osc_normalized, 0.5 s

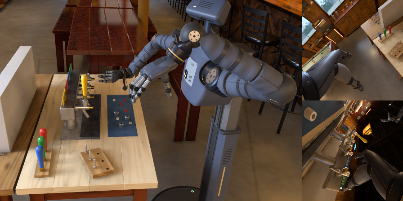R 501 -541 150, 100 -4 3, 3 98 17, 71, tips 15 -12 123, 15 106 124, 6 43 75, -10 40 66, -21 39 59. L 403 440 528, 0 0 -100, -100 0 0, 96, tips 15 12 123, 21 -106 124, 4 -106 125, -13 -107 122, -28 -104 102. Base. Camera 609 1285 969, -21 -86 -47, -98 20 6

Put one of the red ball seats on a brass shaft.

[-0.111, 0.062, -0.107, 0.292, 0.289, -0.274, 0.17, 0.004, 0.126, -0.069, 0.002, -0.123, -0.050, 0.000, 0.000, 0.000, 0.000, 0.000, 0.000, 0.000, 0.000, 0.000, 0.000, 0.000, 0.000, 0.000, 0.000, 0.000, -1.00, 0.000, 0.000, 0.000, 0.000, 0.000, 0.000, 0.000, 0.000, 0.000, 0.000, 0.000, 0.000, 0.000, 0.000, 0.000, 0.000, 0.000, 0.000]
